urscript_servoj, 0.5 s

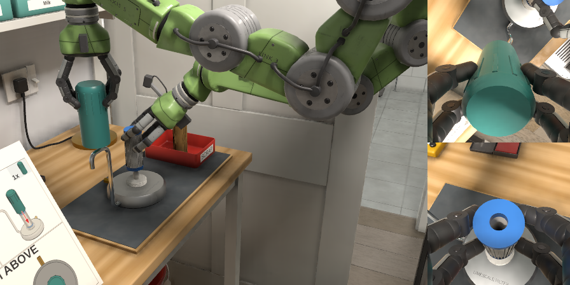R joints -33 -13 52 68 8 -70 124, 590 86 161, 70 26 -66, 34 -94 0, 28, tips 19 -21 145, 18 22 145, -18 23 146, -18 -22 146. L joints 2 20 75 21 110 159 146, 594 212 296, 0 0 -100, -79 -61 0, 38, tips 18 27 146, 18 -27 146, -18 -28 146, -18 28 146. Torso joints 843. Base. Camera 0 884 592, 39 -82 -41, -90 -44 1
servoj([-0.5819, -0.2352, 0.9026, 1.1948, 0.1366, -1.2169, 2.1635]) # right
rq_move(199) # right
set_thumb([0.019, -0.021, 0.145]) # right
set_index([0.018, 0.022, 0.145]) # right
set_middle([-0.018, 0.023, 0.146]) # right
set_ring([-0.018, -0.022, 0.146]) # right
servoj([0.0275, 0.3563, 1.3111, 0.3729, 1.9183, 2.7835, 2.5462]) # left
rq_move(179) # left
set_thumb([0.018, 0.027, 0.146]) # left
set_index([0.018, -0.027, 0.146]) # left
set_middle([-0.018, -0.028, 0.146]) # left
set_ring([-0.018, 0.028, 0.146]) # left
set_torso([0.843])
set_base([0.000, 0.000, 0.0000])

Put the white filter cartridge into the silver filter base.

servoj([-0.5819, -0.2268, 0.8682, 1.1732, 0.1168, -1.1653, 2.1441]) # right
rq_move(229) # right
set_thumb([0.018, -0.004, 0.138]) # right
set_index([0.018, -0.004, 0.134]) # right
set_middle([-0.018, -0.006, 0.134]) # right
set_ring([-0.018, 0.005, 0.135]) # right
servoj([0.0277, 0.3562, 1.3125, 0.3722, 1.9179, 2.7840, 2.5456]) # left
rq_move(209) # left
set_thumb([0.017, -0.003, 0.134]) # left
set_index([0.022, 0.016, 0.124]) # left
set_middle([-0.014, 0.016, 0.123]) # left
set_ring([-0.014, -0.015, 0.124]) # left
set_base([0.000, 0.000, 0.0001])
